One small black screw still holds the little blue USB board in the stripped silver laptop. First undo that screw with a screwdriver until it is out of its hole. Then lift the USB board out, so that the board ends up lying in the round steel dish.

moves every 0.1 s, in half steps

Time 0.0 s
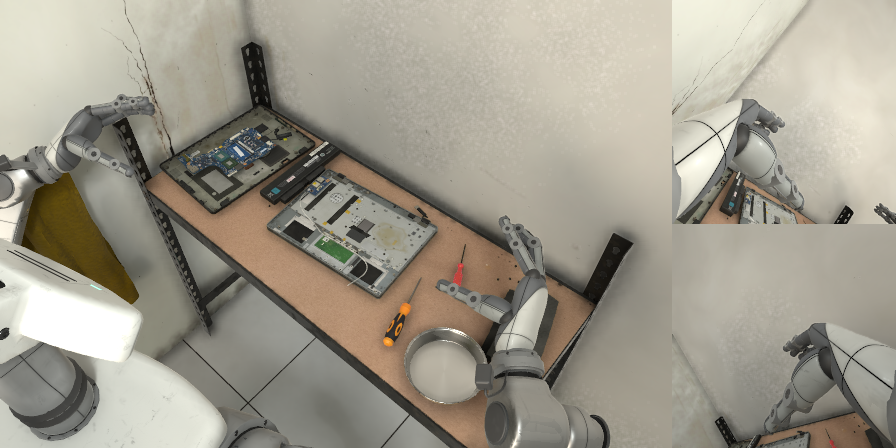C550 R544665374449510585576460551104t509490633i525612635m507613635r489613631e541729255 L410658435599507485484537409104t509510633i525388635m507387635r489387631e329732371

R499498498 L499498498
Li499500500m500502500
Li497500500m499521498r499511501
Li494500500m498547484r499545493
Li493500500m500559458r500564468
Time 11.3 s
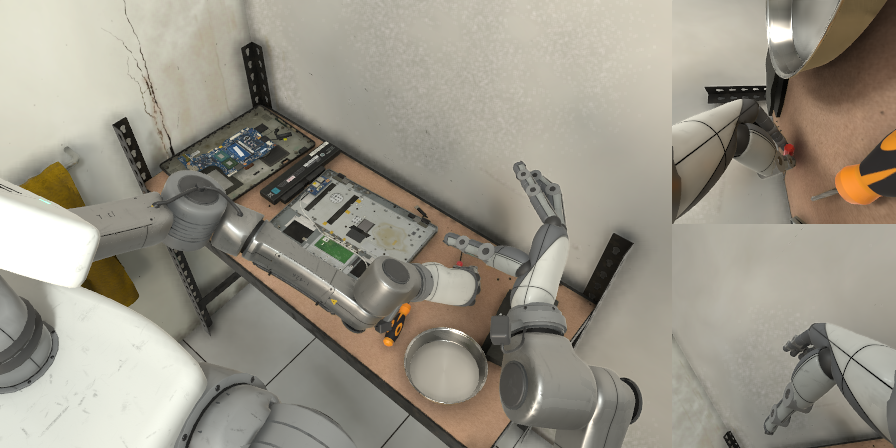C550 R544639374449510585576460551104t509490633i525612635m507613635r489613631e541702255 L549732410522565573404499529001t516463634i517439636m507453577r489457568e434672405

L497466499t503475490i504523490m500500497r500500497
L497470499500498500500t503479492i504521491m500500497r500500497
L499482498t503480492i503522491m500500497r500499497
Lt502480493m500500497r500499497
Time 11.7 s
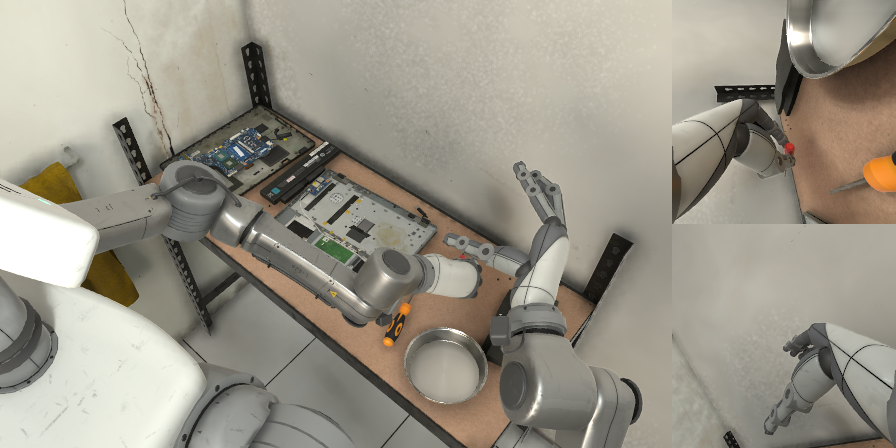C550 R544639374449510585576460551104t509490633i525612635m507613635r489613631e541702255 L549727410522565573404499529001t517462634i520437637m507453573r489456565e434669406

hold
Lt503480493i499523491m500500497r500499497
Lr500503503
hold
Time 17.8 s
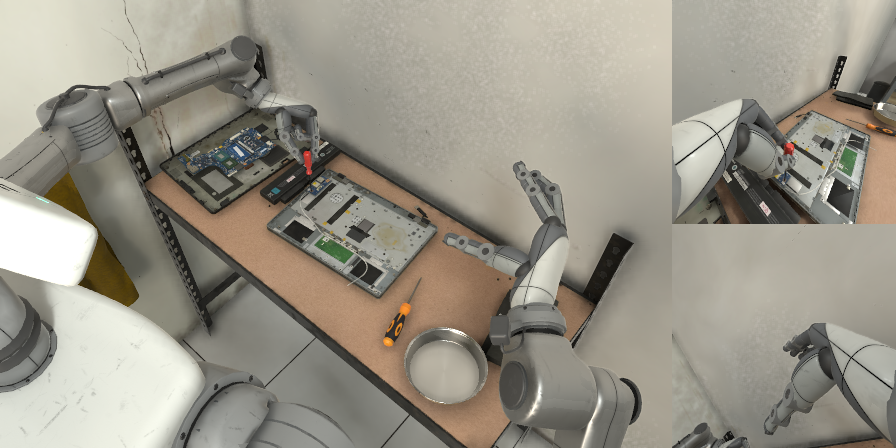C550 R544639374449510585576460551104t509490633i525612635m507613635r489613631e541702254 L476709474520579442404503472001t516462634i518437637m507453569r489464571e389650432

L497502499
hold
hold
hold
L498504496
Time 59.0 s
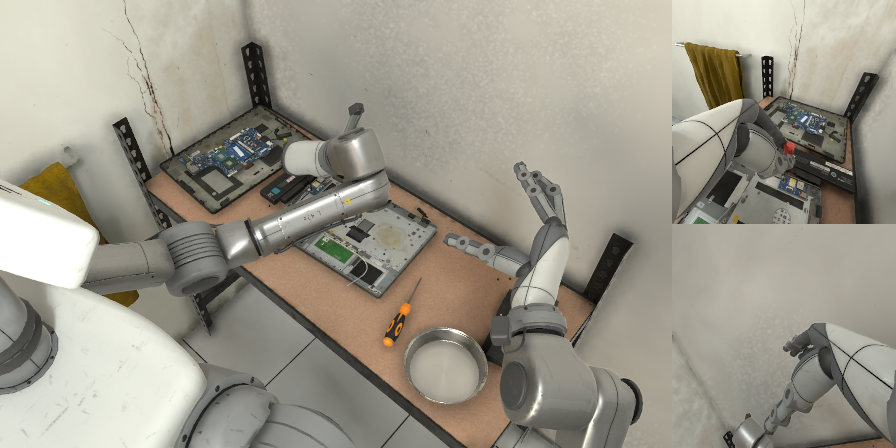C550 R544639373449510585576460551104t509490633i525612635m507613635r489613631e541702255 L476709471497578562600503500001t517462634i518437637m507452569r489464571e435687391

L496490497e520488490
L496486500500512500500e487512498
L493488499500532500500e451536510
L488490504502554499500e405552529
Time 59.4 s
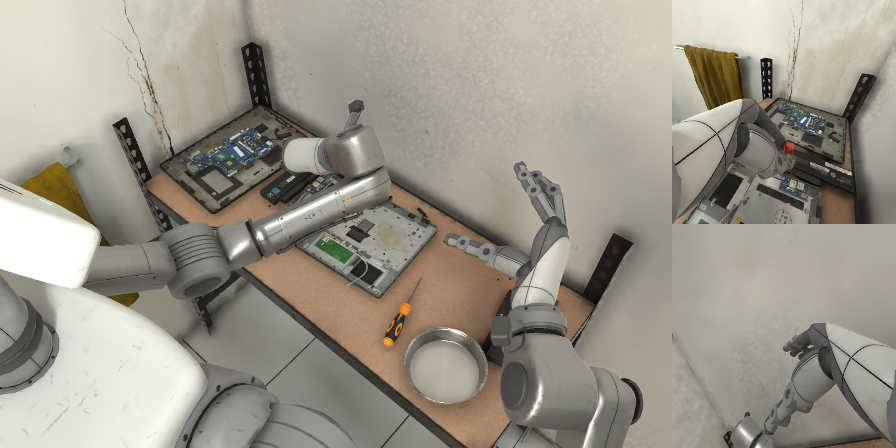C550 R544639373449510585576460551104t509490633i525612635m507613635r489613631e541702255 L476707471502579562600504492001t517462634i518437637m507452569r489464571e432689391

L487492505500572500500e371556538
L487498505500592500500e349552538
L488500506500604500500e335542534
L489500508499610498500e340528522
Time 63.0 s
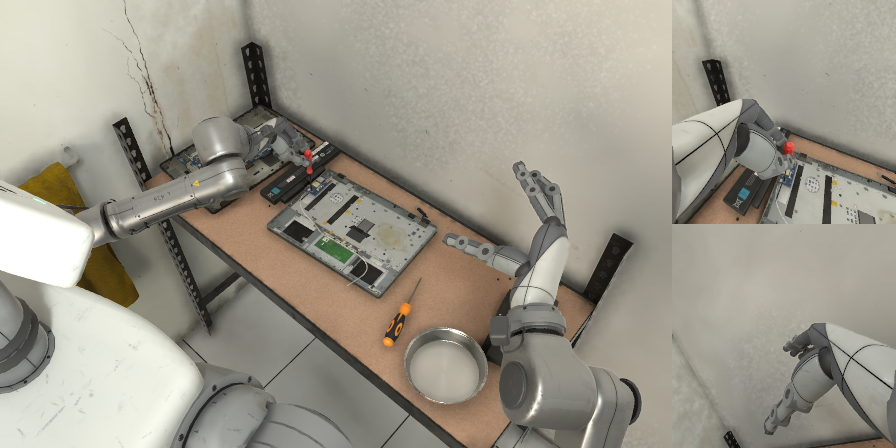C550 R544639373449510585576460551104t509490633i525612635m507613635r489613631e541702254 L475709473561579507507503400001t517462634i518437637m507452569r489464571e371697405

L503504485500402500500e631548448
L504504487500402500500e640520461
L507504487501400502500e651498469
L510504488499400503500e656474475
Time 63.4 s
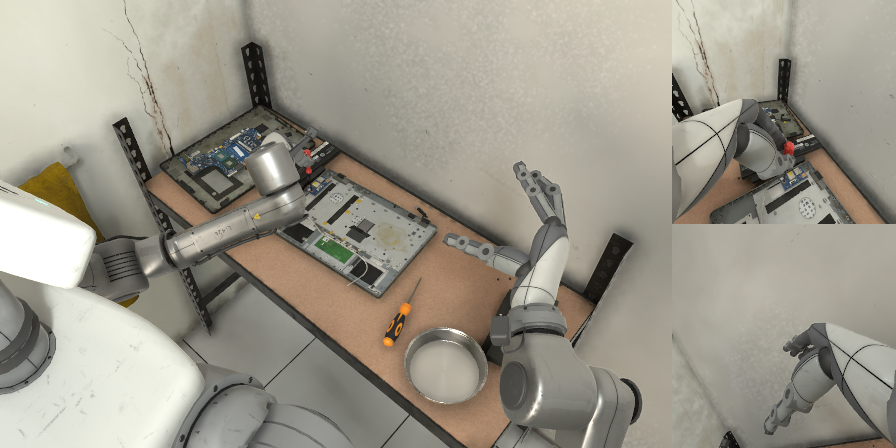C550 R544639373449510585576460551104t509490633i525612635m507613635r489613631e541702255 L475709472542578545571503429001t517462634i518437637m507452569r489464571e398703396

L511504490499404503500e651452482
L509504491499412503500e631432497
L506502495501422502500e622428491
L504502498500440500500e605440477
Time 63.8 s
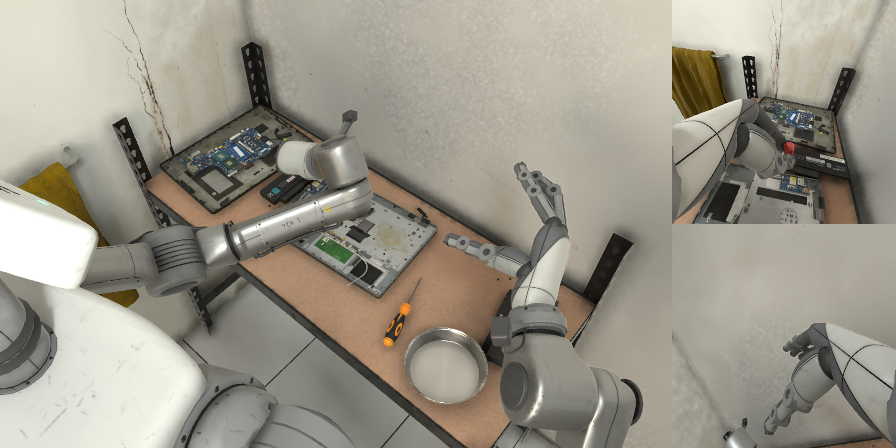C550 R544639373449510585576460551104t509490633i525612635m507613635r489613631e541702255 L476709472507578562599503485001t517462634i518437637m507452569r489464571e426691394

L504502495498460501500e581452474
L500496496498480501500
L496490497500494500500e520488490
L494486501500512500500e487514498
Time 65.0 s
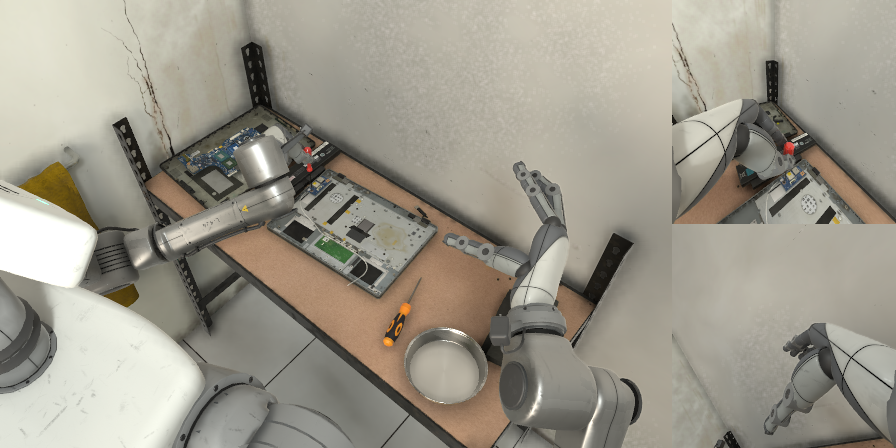C550 R544639373449510585576460551104t509490633i525612635m507613635r489613631e541702254 L476707472550580534553503415001t517462634i518437637m507452569r489464571e386701401

L496496513501612497500e362444556
L498494513498604496500e390418566
L499492512498596496500e421394573
L500492513498590496500e456386572
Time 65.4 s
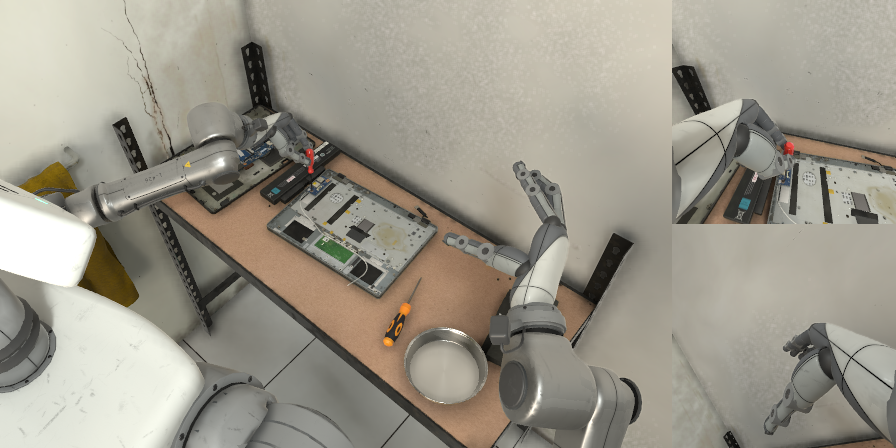C550 R544639374449510585576460551104t509490633i525612635m507613635r489613631e541702254 L476708472558580484470503405001t517462634i518437637m507452569r489464571e363686414

L499490516498584496500e499402564
L501490515499580498500e543422552
L506490511499580498500
L510488506501580497500
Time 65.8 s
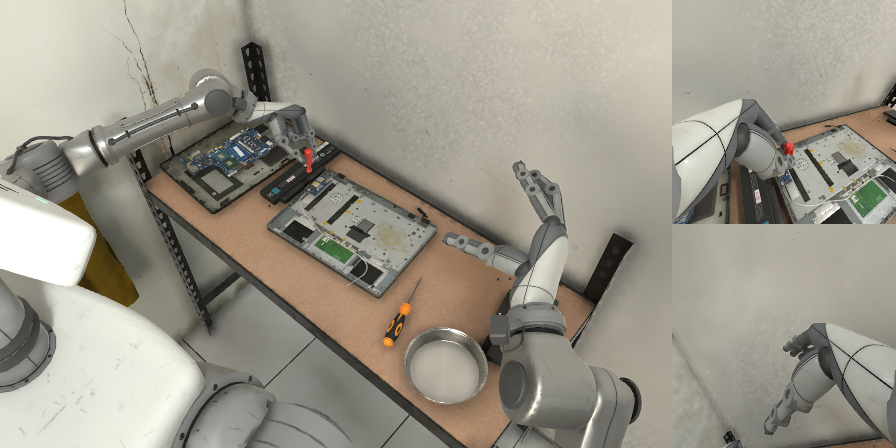C550 R544639374449510585576460551104t509490633i525612635m507613635r489613631e541702254 L476708474539579453421502438001t517462634i518437637m507452569r489464571e369669425

L511488503501566497500
L509488500499548498500
L503492496499526498500
hold
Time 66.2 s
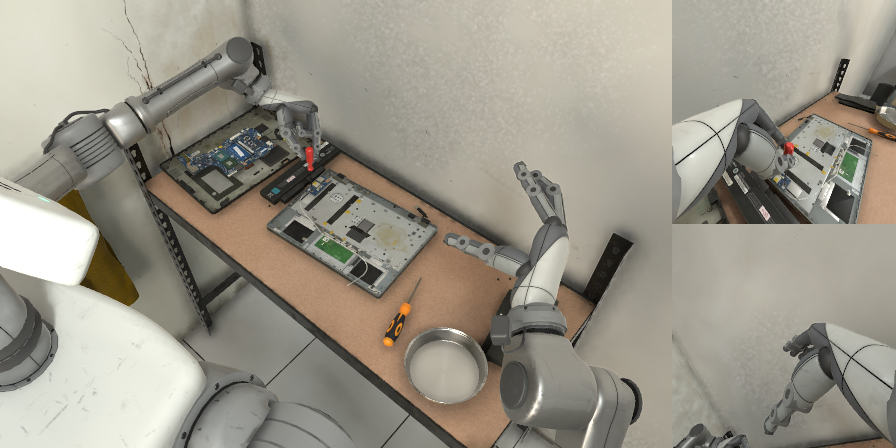C550 R544639374449510585576460551104t509490633i525612635m507613635r489613631e541702254 L477706474521579442405504470001t517462634i518437637m507452569r489464571e389661429

hold
hold
L499504498
L499510498
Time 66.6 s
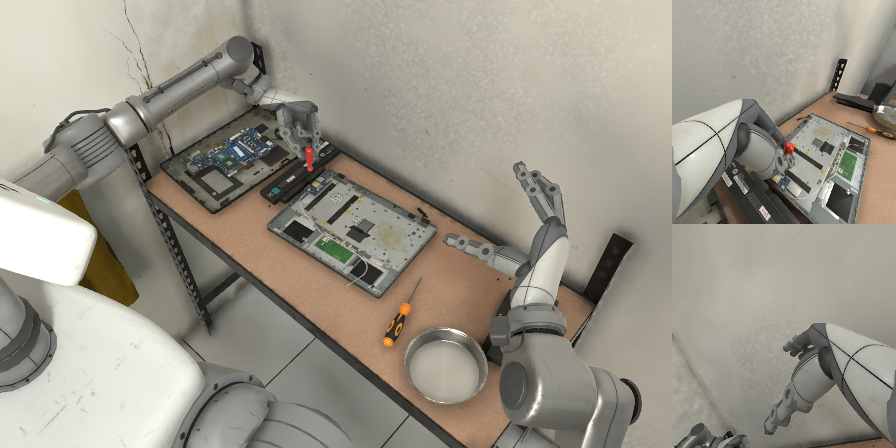C550 R544639373449510585576460551104t509490633i525612635m507613635r489613631e541702254 L477707474521579442404504471001t517462634i518437637m507452569r489464571e389661429

L499514498
L497512499500498500500
L495506498500488500500
L492504497501472502500
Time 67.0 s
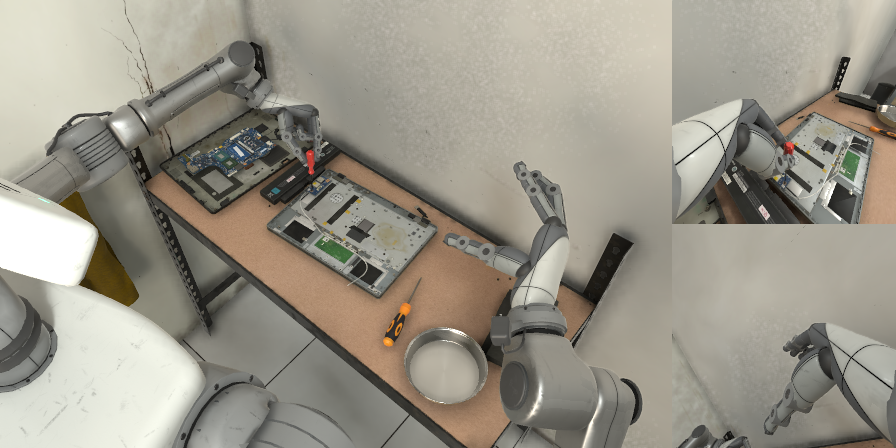C550 R544639373449510585576460551104t509490633i525612635m507613635r489613631e541702254 L477709474523579443406504467001t517462634i518437637m507452569r489464571e388662428

L489506497501452502500
L487506496500436500500
L486506491500426500500
L489508488499424498500
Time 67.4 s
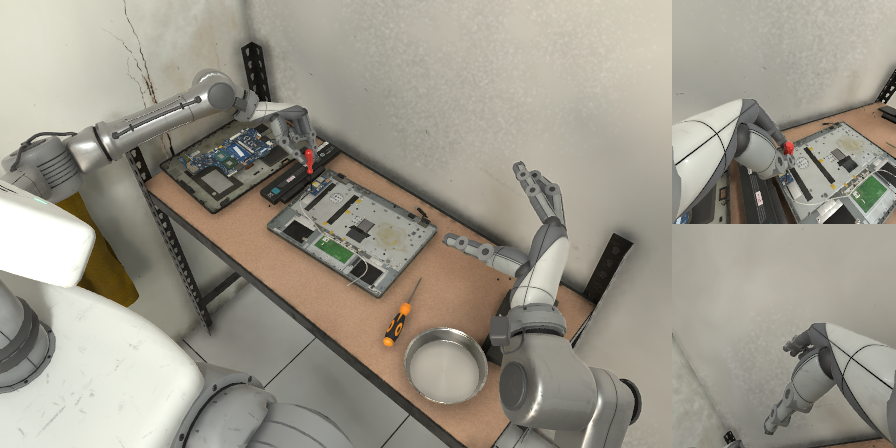C550 R544639373449510585576460551104t509490633i525612635m507613635r489613631e541702254 L476709475543580457428502431001t517462634i518437637m507452569r489464571e366670424

L493506483501424497500
L496506484501422497500
L499506485501418497500
L497506486501412497500
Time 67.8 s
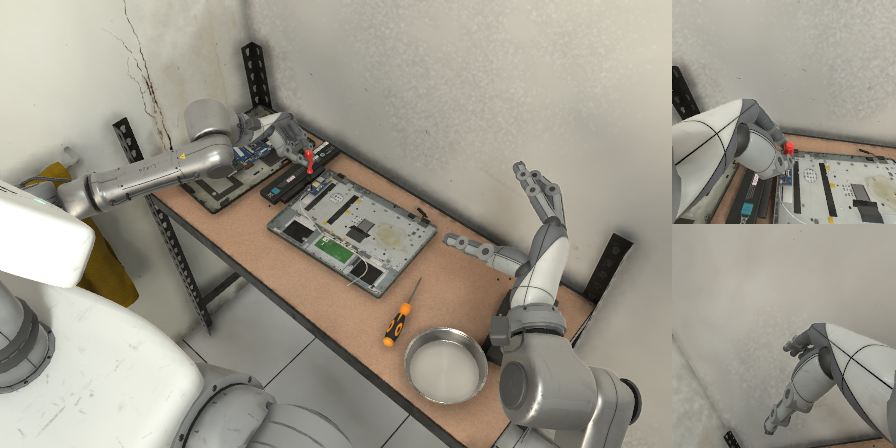C550 R544639373449510585576460551104t509490633i525612635m507613635r489613631e541702254 L476709473560579488476503403001t517462634i518437637m507452569r489464571e362687413

L497506486500404500500
L500504487500402500500
L504504487500402500500e632544450
L506506486501400502500e631508475
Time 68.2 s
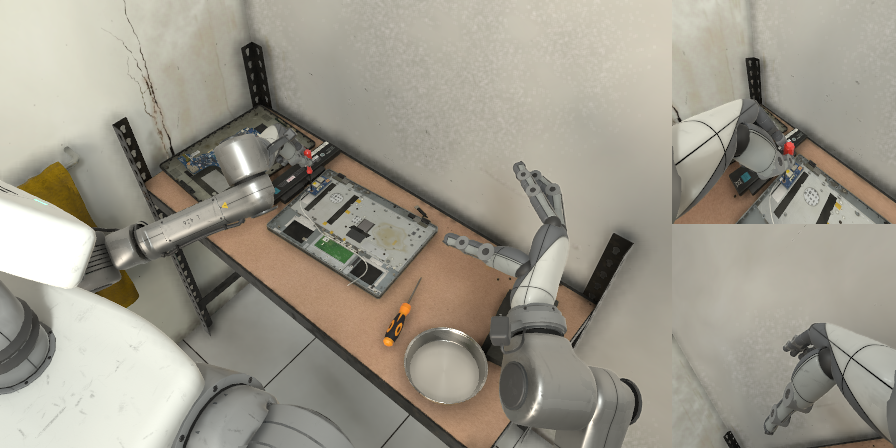C550 R544639373449510585576460551104t509490633i525612635m507613635r489613631e541702255 L475709473555579528543503410001t517462634i518437637m507452569r489464571e384703399

L507504487501400502500e635482491
L508504489501402502500e646468487
L509504491499404503500e652454480
L510504493499412503500e640440483
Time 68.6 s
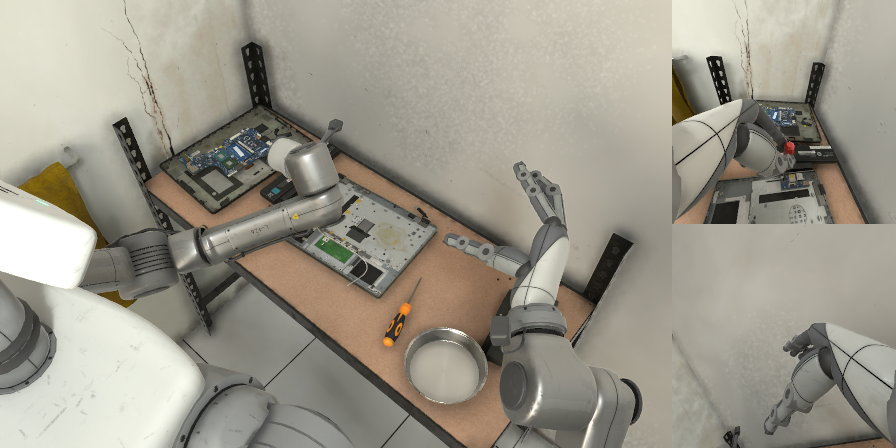C550 R544639373449510585576460551104t509490633i525612635m507613635r489613631e541702255 L476709472523579557591503459001t517462634i518437637m507452569r489464571e413697396

L507502496500424500500e633436474
L503502496500444500500e609446466
L503502494498462501500e580454472
L500496496498480501500
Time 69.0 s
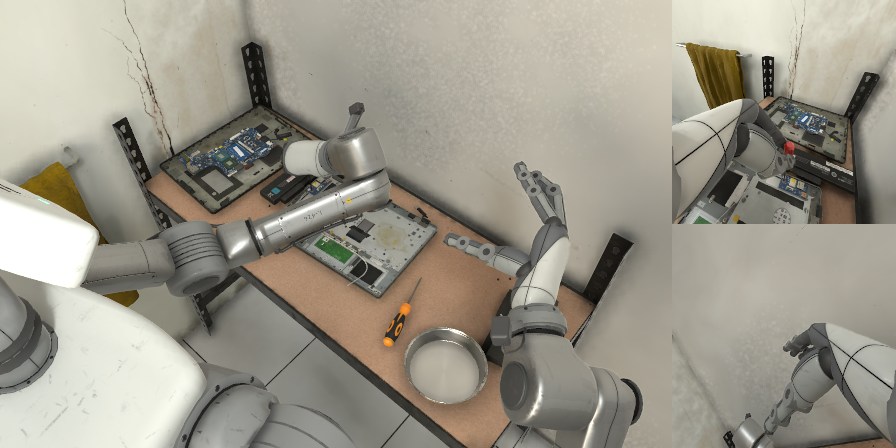C550 R544639373449510585576460551104t509490633i525612635m507613635r489613631e541702254 L476709471499579562600503498001t517462634i518437637m507452569r489464571e435686391

L497488499500496500500e516490492
L494486501502514499500e483516498
L491488500500532500500e447538512
L488490502500556500500e401554531
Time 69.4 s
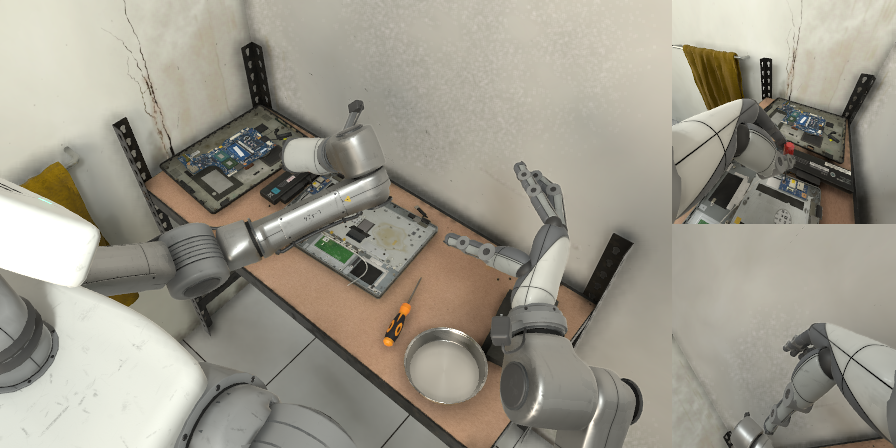C550 R544639373449510585576460551104t509490633i525612635m507613635r489613631e541702254 L476707471502579562600503492001t517462634i518437637m507452569r489464571e432689391

L488492504500576500500e372560535
L487498505500594500500e352558527
L489500508500604500500e341546524
L489498510499608498500e346530519
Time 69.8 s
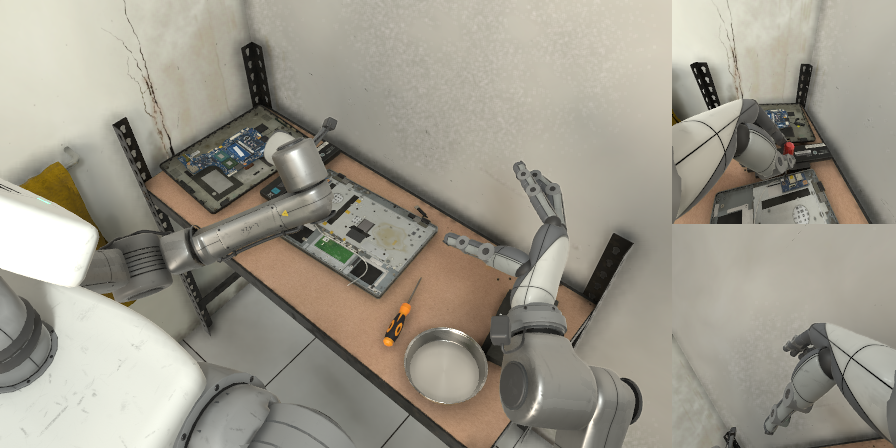C550 R544639373449510585576460551104t509490633i525612635m507613635r489613631e541702254 L476707472538579548575504434001t517462634i518437637m507452569r489464571e402701397

L492496511499612498500e348508525
L493496513501612497500e352478541
L495494512501610497500e365444557
L497494511498602496500e391418568
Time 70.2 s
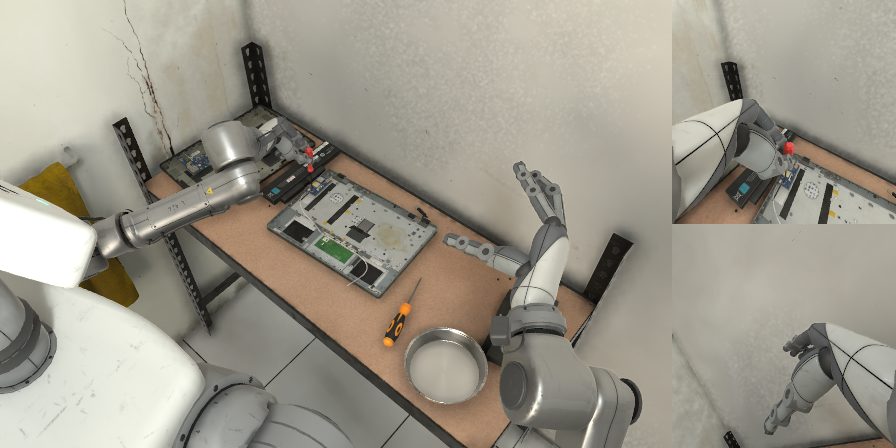C550 R544639373449510585576460551104t509490633i525612635m507613635r489613631e541702254 L476707473560580505504503400001t517462634i518437637m507452569r489464571e372697405

L499492512498596496500
L500494513498588496500
L498492514498582496500
L501490515499576498500e535406558
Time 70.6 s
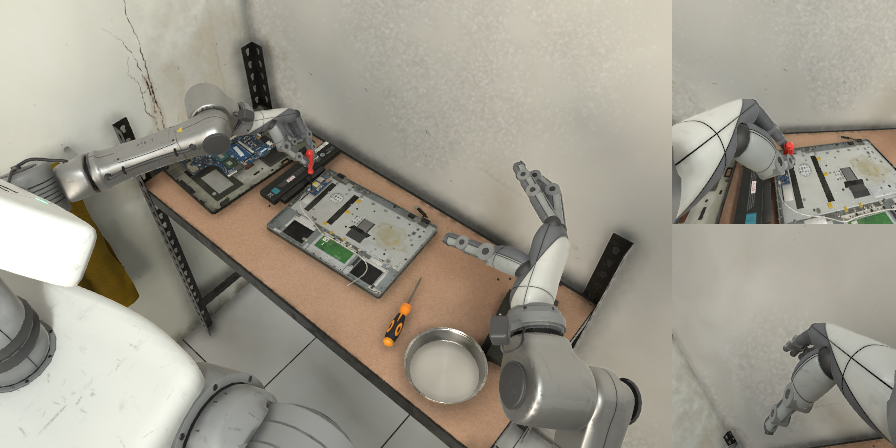C550 R544639374449510585576460551104t509490633i525612635m507613635r489613631e541702254 L476708473550579466441502419001t517462634i518437637m507452569r489464571e361675421

L505488513501578497500
L509488509499578498500
L508488503499566498500
L508490498499548498500
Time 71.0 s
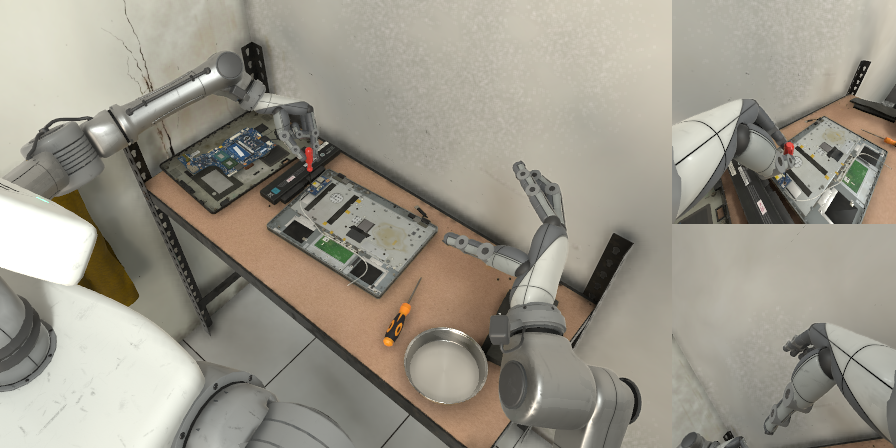C550 R544639374449510585576460551104t509490633i525612635m507613635r489613631e541702254 L477707474527579445408503460001t517462634i518437637m507452569r489464571e381663428

L503492496500526500500
hold
hold
hold
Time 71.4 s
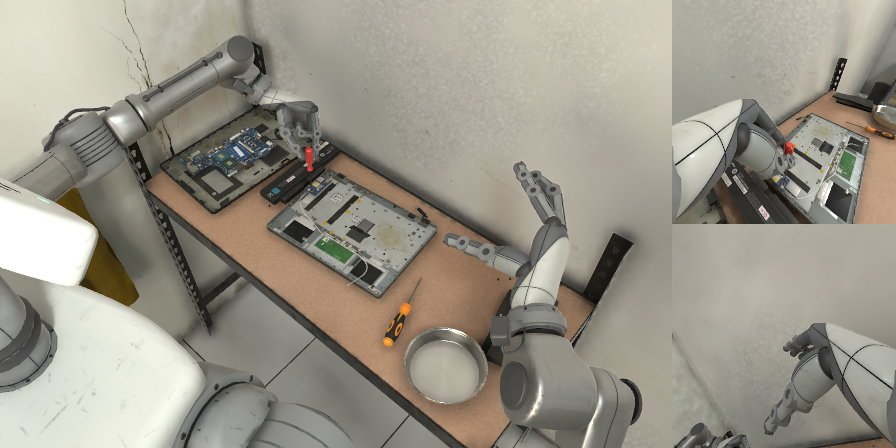C550 R544639373449510585576460551104t509490633i525612635m507613635r489613631e541702254 L477706473520579442404503471001t517462634i518437637m507452569r489464571e389660429

L498506501
L500512500
L499512498
L496510497500498500500
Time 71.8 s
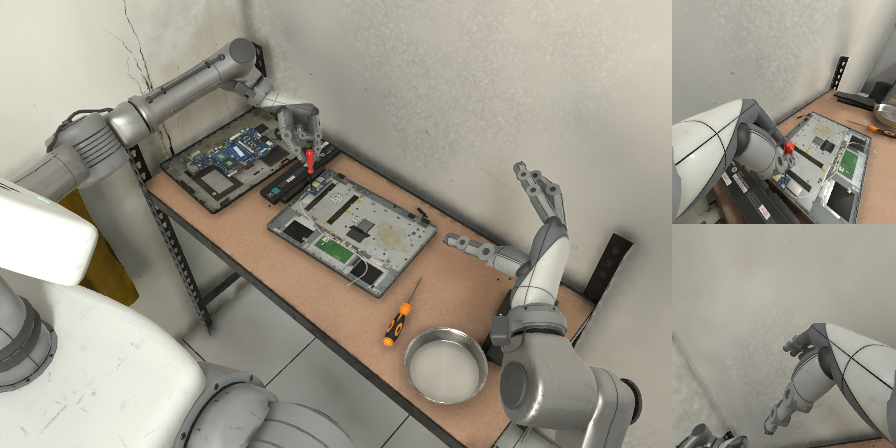C550 R544639374449510585576460551104t509490633i525612635m507613635r489613631e541702254 L477708474520579442404503471001t517462634i518437637m507452569r489464571e390660429

L495506498500488500500
L493504499500472500500
L490506498500452500500
L487506496500436500500
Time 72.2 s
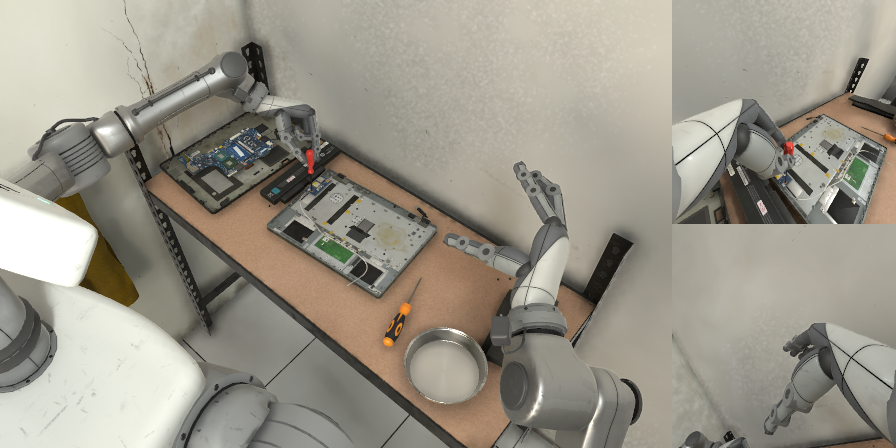C550 R544639373449510585576460551104t509490633i525612635m507613635r489613631e541702254 L477709474531579447412502453001t517462634i518437637m507452569r489464571e378665427

L486506491502428499500
L491508487501426497500
L495508482499426498500
L495506482499426498500
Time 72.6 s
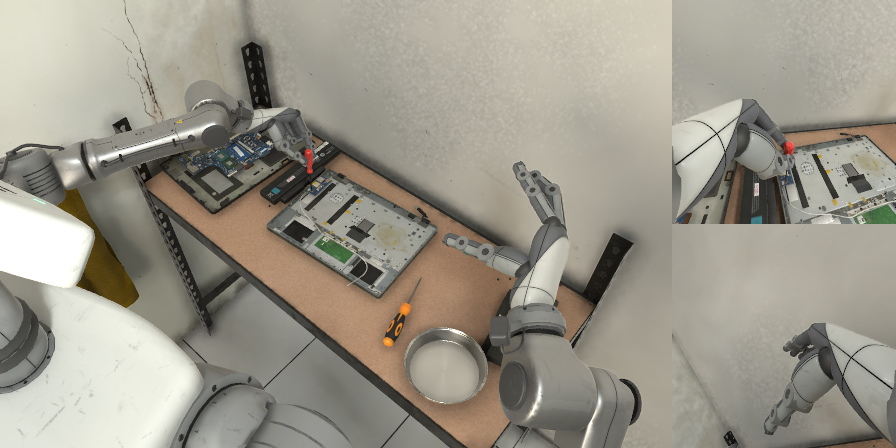C550 R544639373449510585576460551104t509490633i525612635m507613635r489613631e541702254 L476709474553580470448502415001t517462634i518437637m507452569r489464571e360674421

L496506484501422497500
L497506486502414499500
L497506486502406499500
L500506487502402499500
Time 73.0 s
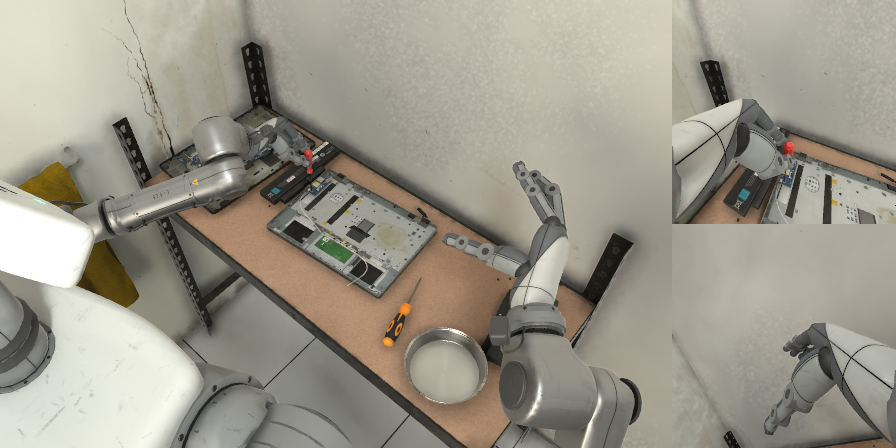C550 R544639373449510585576460551104t509490633i525612635m507613635r489613631e541702254 L475709473561579506506503400001t517462634i518437637m507452569r489464571e369696406

L502504486500402500500e630552446
L504504487500402500500e640524461
L507504487501402502500e648500468
L509504486501400502500e655478473
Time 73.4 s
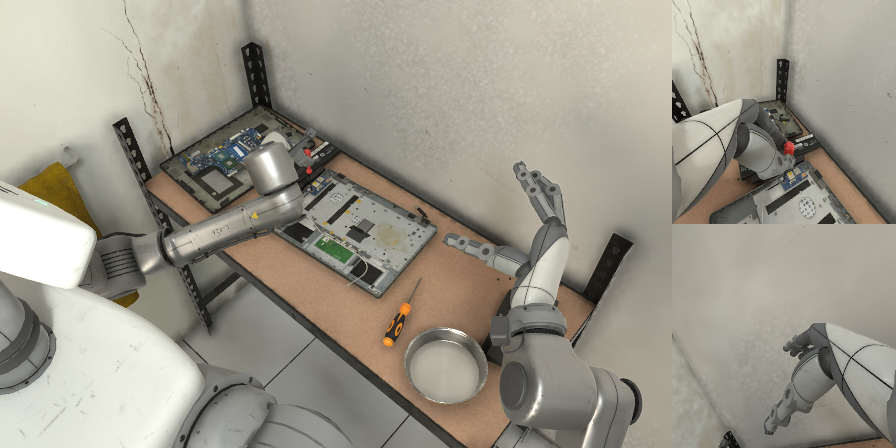C550 R544639373449510585576460551104t509490633i525612635m507613635r489613631e541702254 L475709472543578545569503428001t517462634i518437637m507452569r489464571e397702397

L510504488499402503500e654456479
L509504491498410501500e637436494
L509502495500422500500e628432485
L505502497501440502500e611442471
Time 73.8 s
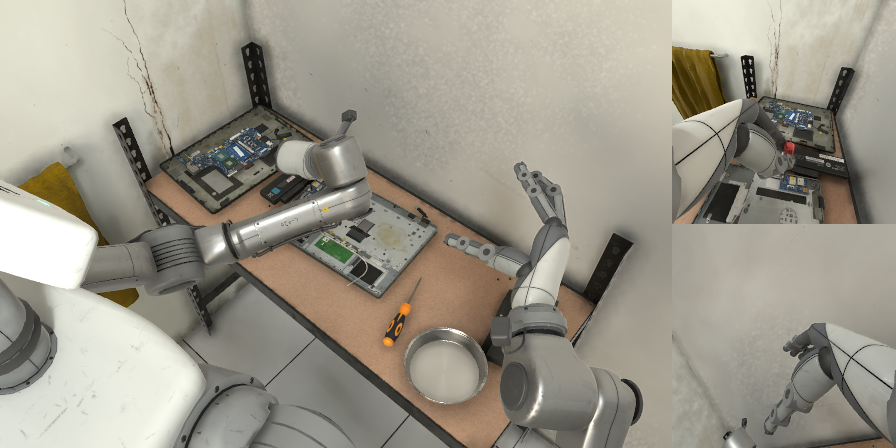C550 R544639373449510585576460551104t509490633i525612635m507613635r489613631e541702254 L476709472508578562599503484001t517462634i518437637m507452569r489464571e426691394

L503502494499458503500e586450471
L499496494498478501500
L496490497e522486491
L494488501500510500500e491512496
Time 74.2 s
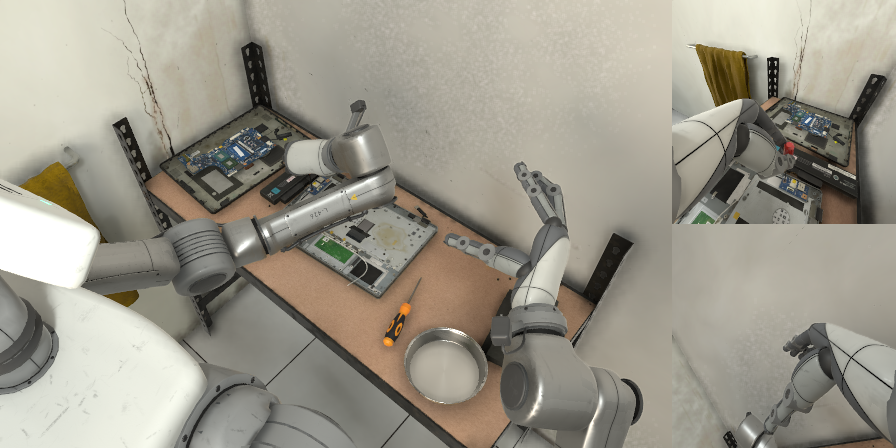C550 R544639374449510585576460551104t509490633i525612635m507613635r489613631e541702254 L476708471495579561600504503001t517462634i518437637m507452569r489464571e437685390

L494488501500528500500e456534507
L490488503502552499500e408552527
L488492504502572499500e373558537
L486498503500590500500e349554538
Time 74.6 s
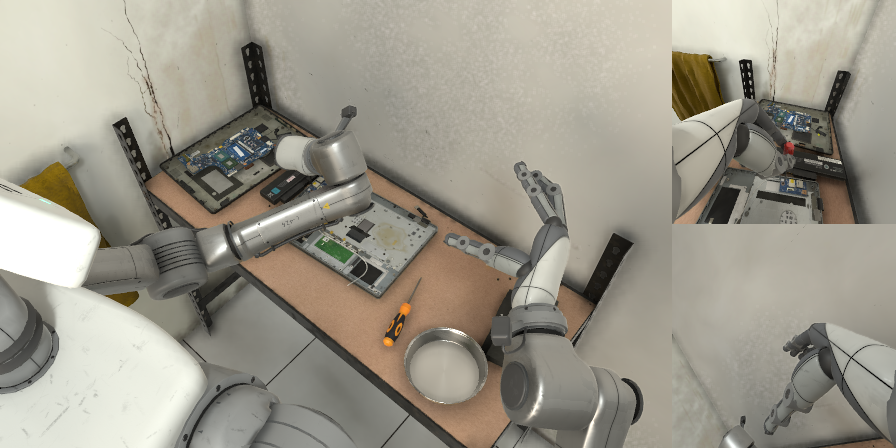C550 R544639373449510585576460551104t509490633i525612635m507613635r489613631e541702254 L476706472517578560595504469001t517462634i518437637m507452569r489464571e419695395

L488500506498602501500e337544533
L489498508497608499500e340532522
L489498510499610498500e346510524
L493496513501612497500e349480538
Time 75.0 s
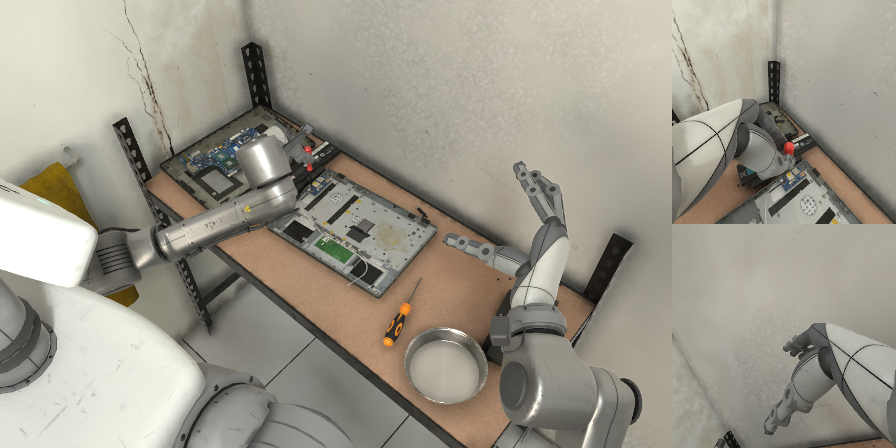C550 R544639373449510585576460551104t509490633i525612635m507613635r489613631e541702254 L476707472552580531546503412001t517462634i518437637m507452569r489464571e387701401

L496496513501612497500e361448554
L498494513499604498500e387420564
L499492512498596496500e416398573
L499492512498590496500e448386574
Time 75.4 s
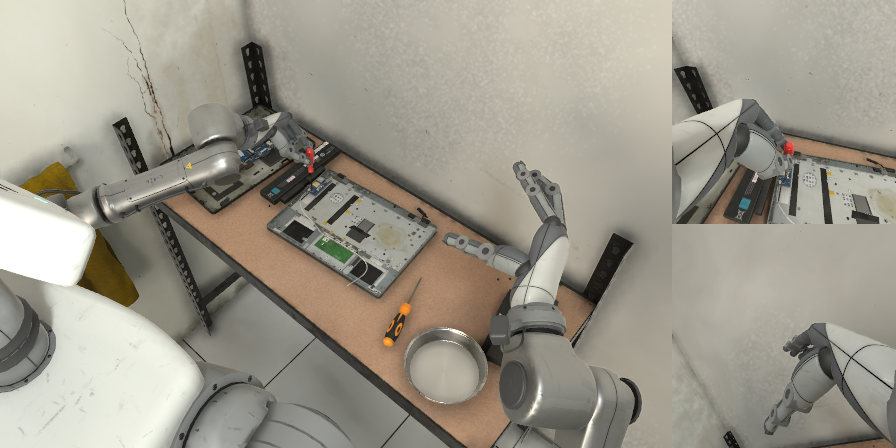C550 R544639374449510585576460551104t509490633i525612635m507613635r489613631e541702254 L477707473558580485472503404001t517462634i518437637m507452569r489464571e363686413

L498492514498584496500e495402564
L501490515499580498500e539418554
L506490511499582498500e580434546
L511488508499582498500
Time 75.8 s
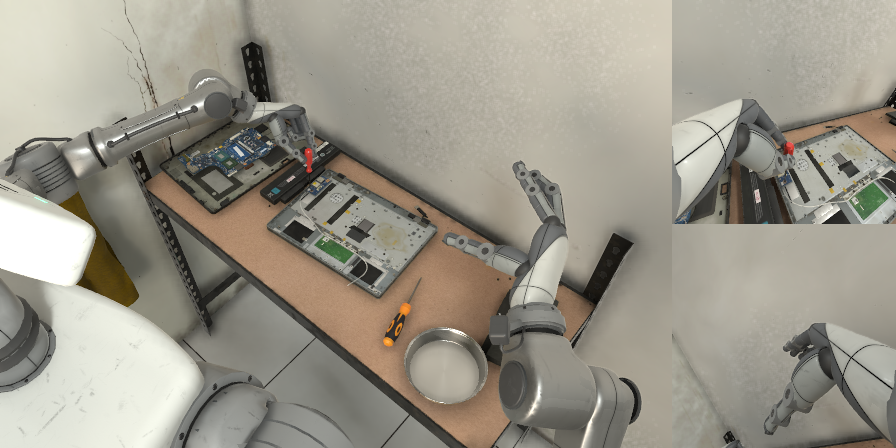C550 R544639374449510585576460551104t509490633i525612635m507613635r489613631e541702254 L476707474540580454422502437001t517462634i518437637m507452569r489464571e369669425

L511488503498568496500
L508490498499548498500
L503492496500528500500
hold
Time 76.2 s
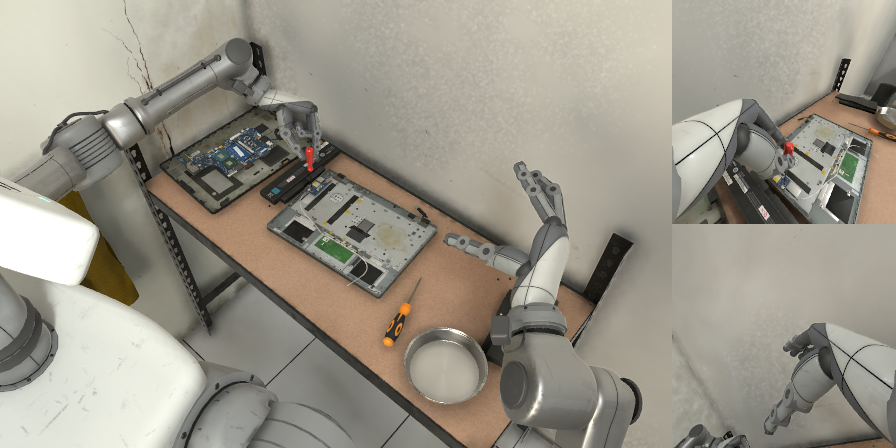C550 R544639374449510585576460551104t509490633i525612635m507613635r489613631e541702254 L477706474521579442405503470001t517462634i518437637m507452569r489464571e388661429

L497496499
hold
hold
L499504498
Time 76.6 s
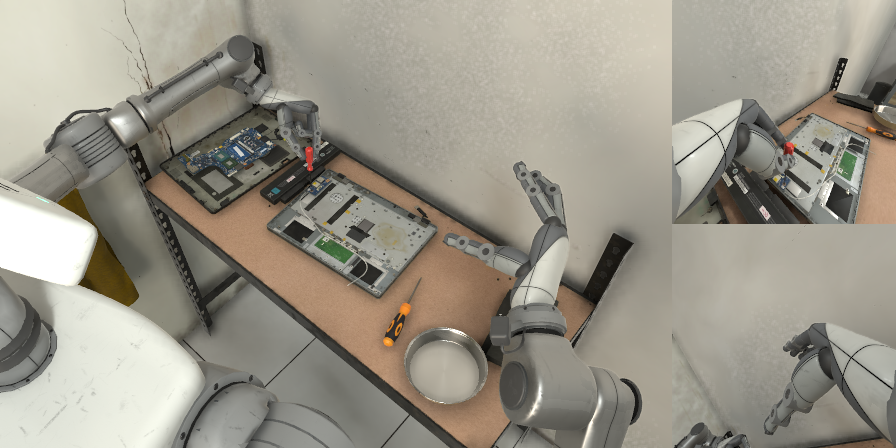C550 R544639373449510585576460551104t509490633i525612635m507613635r489613631e541702254 L477706474520579442404503471001t517462634i518437637m507452569r489464571e389660429

L498510496
L498512496
L497512499
L496508500500490500500
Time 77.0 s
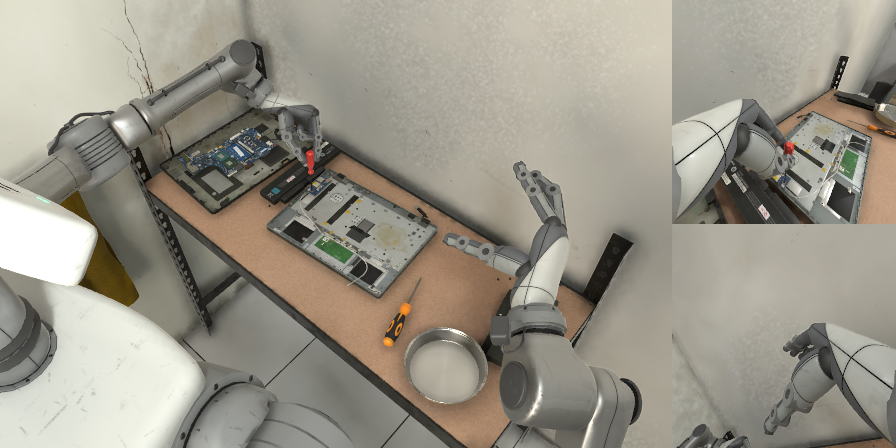C550 R544639373449510585576460551104t509490633i525612635m507613635r489613631e541702254 L477709474521579442405503470001t517462634i518437637m507452569r489464571e390661428

L493504499500476500500
L487506498500456500500
L487506496500438500500e383538482
L487506493502426499500e383536475
